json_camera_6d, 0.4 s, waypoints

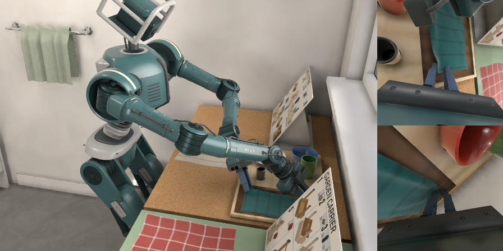R 413 247 1357, 66 71 25, 55 -69 47, 16. L 212 222 1406, 31 94 -12, -49 5 -87, 18. Base. Camera 1616, 0 -90 -45
{"right": {"position": [0.413, 0.247, 1.357], "rotation": [-0.505, 0.174, 0.846, 0.553, -0.687, 0.471], "gripper": 0.016}, "left": {"position": [0.212, 0.222, 1.406], "rotation": [0.811, -0.330, -0.482, -0.494, 0.054, -0.868], "gripper": 0.018}, "base": [0.000, 0.000, 0.000]}

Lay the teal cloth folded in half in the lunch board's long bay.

{"right": {"position": [0.412, 0.249, 1.358], "rotation": [-0.506, 0.171, 0.845, 0.556, -0.684, 0.471], "gripper": 0.025}, "left": {"position": [0.213, 0.221, 1.406], "rotation": [0.813, -0.328, -0.481, -0.493, 0.054, -0.869], "gripper": 0.025}, "base": [0.000, 0.000, 0.000]}
